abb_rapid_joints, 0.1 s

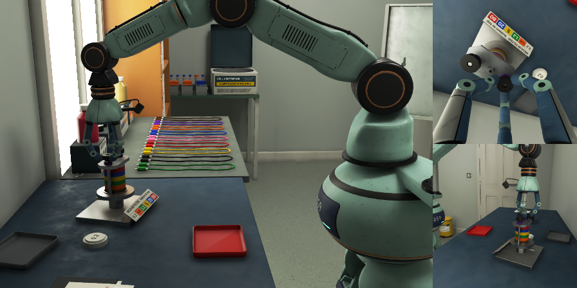R joints 12 52 60 0 64 -92, 637 -143 172, -1 -1 -100, 18 98 -1, 23, tips 0 -19 146, 17 10 146, -17 10 146. Torso joints 319. Base. Camera 416 1029 516, -5 -96 -26, -100 5 0
MoveAbsJ [12.3,52.5,59.8,0.1,63.8,-92.0], vmax, fine, tool0;
g_MoveTo 23.0;
Set_thumb [0.0,-19.2,146.5];
Set_index [16.7,10.2,146.0];
Set_middle [-17.2,9.8,146.5];
Set_torso [319.3];
Set_base [0.0,0.0,0.0];

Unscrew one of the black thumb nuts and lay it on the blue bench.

MoveAbsJ [12.3,52.3,59.9,0.4,64.1,-119.6], vmax, fine, tool0;
g_MoveTo 8.4;
Set_thumb [0.0,-5.4,140.7];
Set_index [2.8,0.6,138.4];
Set_middle [-0.5,0.7,137.6];
Set_base [-0.1,0.0,0.0];
